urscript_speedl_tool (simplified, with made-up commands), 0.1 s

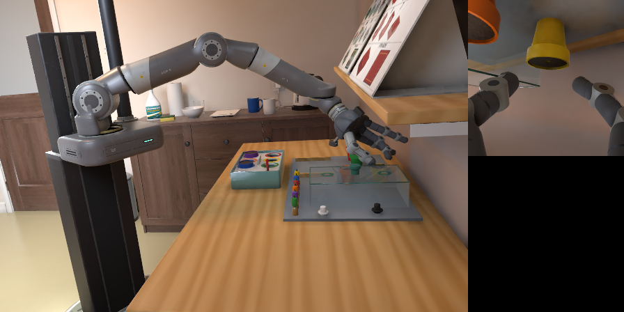R 402 334 1086, 44 64 -63, 80 3 60, 62, tips 0 -44 176, 30 125 157, 0 41 178, -30 125 157. Base. Camera 422, -2 26 97, 100 9 0

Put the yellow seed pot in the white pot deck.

speedl(in_tool([0.000, 0.000, 0.000, 0.00, 0.00, 0.00]), a=5)
rq_move(150)
set_thumb([0.000, 0.000, 0.000])
set_index([0.000, 0.000, 0.000])
set_middle([0.000, 0.000, 0.000])
set_ring([0.000, 0.000, 0.000])
set_base([0.000, 0.000, 0.00])
